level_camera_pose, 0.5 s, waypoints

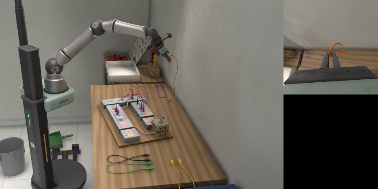R 206 592 1792, 56 78 28, 30 12 -95, 11. Base. Camera 1805, 2 43 90, 100 -5 0
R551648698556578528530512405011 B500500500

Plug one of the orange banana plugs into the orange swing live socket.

R542681673559577523536500407000
